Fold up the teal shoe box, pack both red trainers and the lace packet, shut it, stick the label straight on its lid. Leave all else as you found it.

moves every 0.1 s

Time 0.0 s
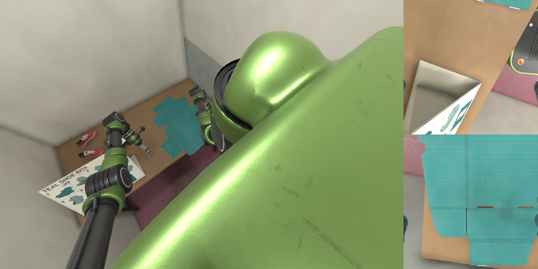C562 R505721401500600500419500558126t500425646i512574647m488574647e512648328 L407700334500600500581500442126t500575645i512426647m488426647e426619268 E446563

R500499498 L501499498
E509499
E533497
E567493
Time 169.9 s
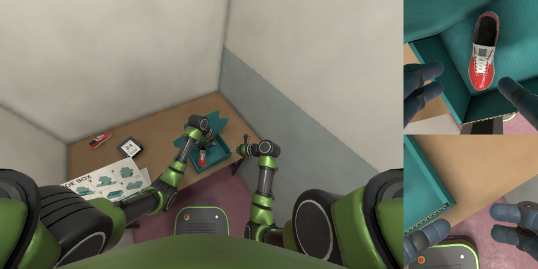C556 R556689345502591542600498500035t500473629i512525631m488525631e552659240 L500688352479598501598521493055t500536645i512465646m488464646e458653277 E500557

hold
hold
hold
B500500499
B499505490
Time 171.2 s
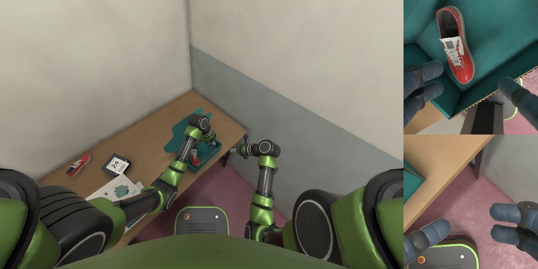C556 R556689345502591542600498500035t500473629i512525631m488525631e552659240 L501687352479598501598521493055t500536645i512465646m488464646e459653279 E500557

hold
hold
hold
hold
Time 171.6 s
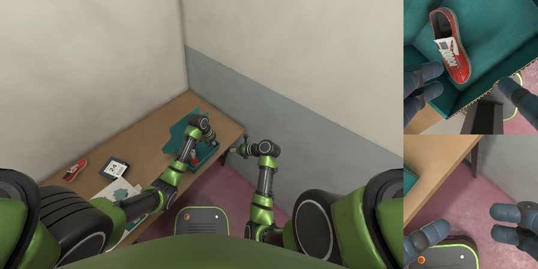C556 R556690345502591542600498500035t500473629i512525631m488525631e552659240 L500687352479598501597521493055t500536645i512465646m488464646e458653278 E500557

hold
hold
hold
hold
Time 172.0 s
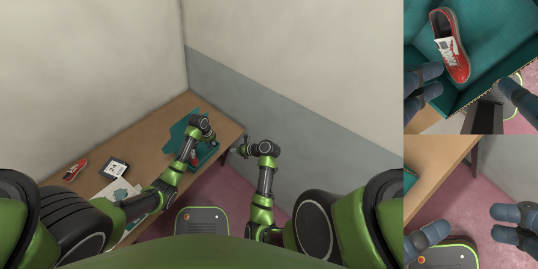C556 R556689345502591542600498500035t500473629i512525631m488525631e552659240 L501687352479598501598521493055t500536645i512465646m488464646e458653278 E500557

hold
L496499497501500501500t500501500i500499500m500499500
L478494485504501503500t500510500i500490500m500491500
L457490470507502507500t500512500i500489500m500489500
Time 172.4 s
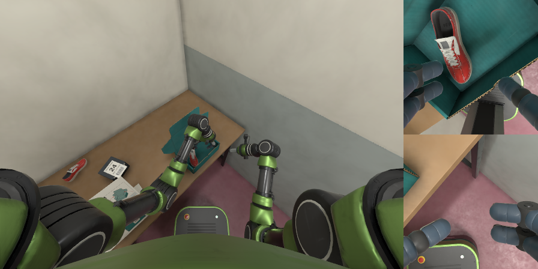C556 R556690345502591542600498500035t500473629i512525631m488525631e552659240 L499687351478598502597522493058t500539645i512463647m488463646e457653277 E500557

L439486459510503509500i500490500m500490500
L429484454511503511500
L425483454512503512500
L424484456512503513500
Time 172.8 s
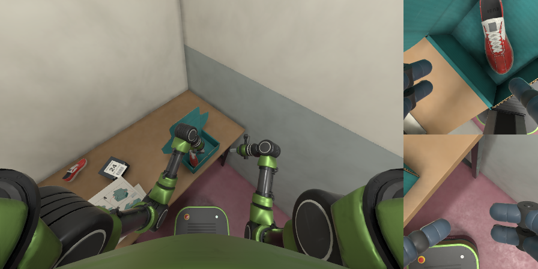C556 R556689345502591542600498500035t500473629i512525631m488525631e552659240 L482683341470595512595530493077t500548645i512453647m488454647e448658260 E500557

L423484459512503513500
L421485462511504514500
L419486468511505515500
L417488477510506516500
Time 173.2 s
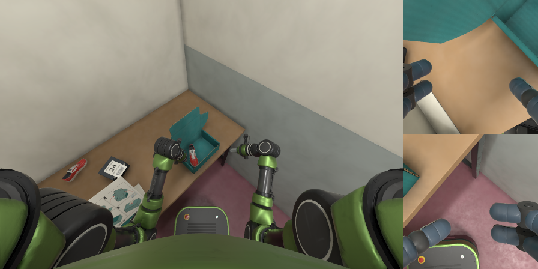C556 R556689345502591542600498500035t500473629i512525631m488525631e552659241 L455678328458587527589545494078t500548645i512453647m488453646e441659239 E500557

L416492492508508516500
L418496508506510517500
L427503530503512516500
L438509549499514514500
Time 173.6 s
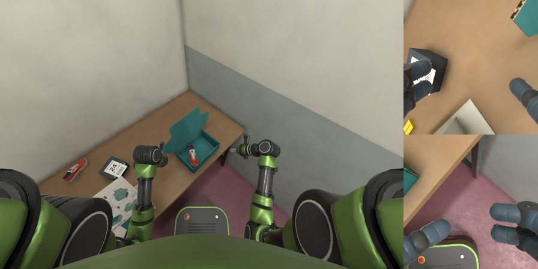C556 R556689346502591542600498500035t500473629i512525631m488525631e552659241 L430676329448577538580559490078t500548645i512453647m488453646e443657231 E500557

L451514565496516512500
L462518575493517510500
L471520580491519508500
L478522583489520507500
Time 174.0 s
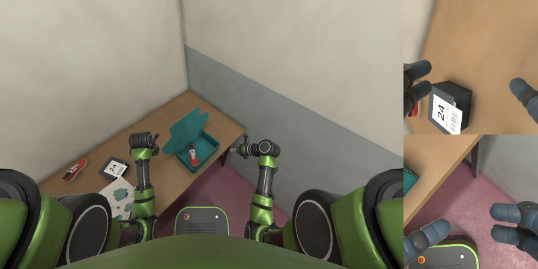C556 R556689346502591542600498500035t500473629i512525631m488525631e552659241 L417681349447573543570567473078t500548645i512453647m488453647e443659250 E500557

L482523583488523505500
L483524583487526505500
L482525582486530504500
L478526581484534504500
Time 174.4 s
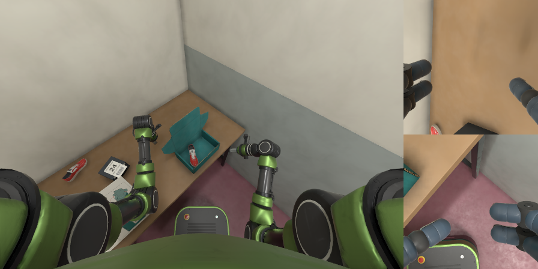C556 R556689345502591542600498500035t500473629i512525631m488525631e552659240 L411689375454576545556565448078t500548645i512453647m488453646e440655276 E500557

L471527574482540503500
L463526566481546503500
L454523549480550502500
L446520531480553501500
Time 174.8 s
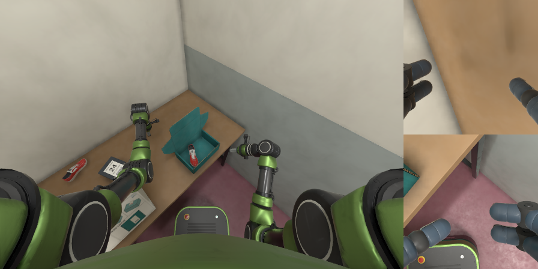C556 R556689345502591542600498500035t500473629i512525631m488525631e552659240 L402698396471584547523553418078t500548645i512453647m488453646e432642300 E500557

L437515510480554501500
L430511493480554501500
L426507477480552501500
L424504465480549502500
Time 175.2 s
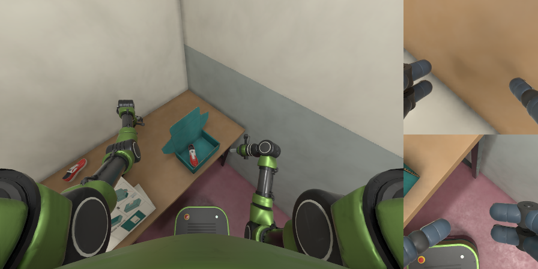C556 R556689345502591542600498500035t500473629i512525631m488525631e552659240 L382703398495593537472534410078t500548645i512453647m488453646e419628313 E500557

L425501457481546503500
L427499451482543503500
L429497448483540504500
L430496446484538504500
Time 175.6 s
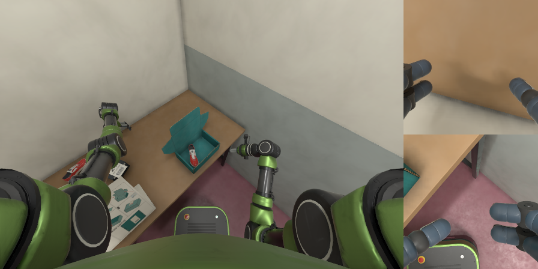C556 R556689345502591542600498500035t500473629i512525631m488525631e552659240 L359703384507598518432518429078t500548645i512453647m488453646e408622313 E500557

L432495443485535505500
L434495442486534506500
L436494441486532507500
L436493441487531508500
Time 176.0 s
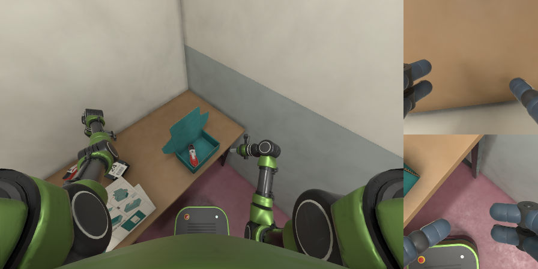C556 R556689345502591542600498500035t500473629i512525631m488525631e552659240 L338702367505600500410505457078t500548645i512453647m488453646e401625306 E500557

L437493440487530508500
L438492440488529509500
L440492440489528509500
L442492441490527510500
